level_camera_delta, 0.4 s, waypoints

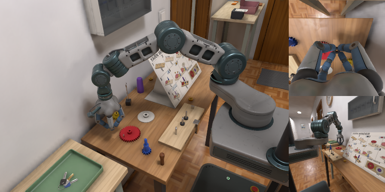R -195 667 693, -1 100 0, -24 0 97, 18, tips 0 -18 157, 18 0 157, 0 19 157, -19 0 157. Base. Camera 1500, -4 60 80, 100 7 0

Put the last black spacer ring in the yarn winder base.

R650478485500500499498t500500499i499500500m500499499r501500500 B500500500
